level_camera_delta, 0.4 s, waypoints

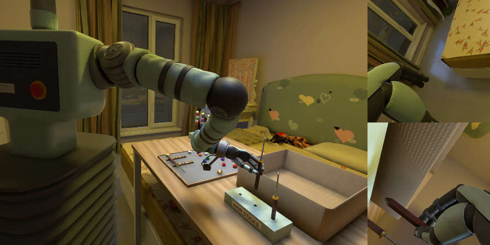R 245 279 557, 46 25 -85, 88 0 48, 4, tips 13 30 104, 18 46 106, 4 47 105. L -724 105 1097, 0 100 0, -17 0 -99, 81, tips 13 10 103, 18 -89 104, 3 -90 105. Base. Camera 1209, 1 23 97, 100 -5 0

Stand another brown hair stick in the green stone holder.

R498534490497500499496t500510497i499493498m500497499 L500500500 B500500500
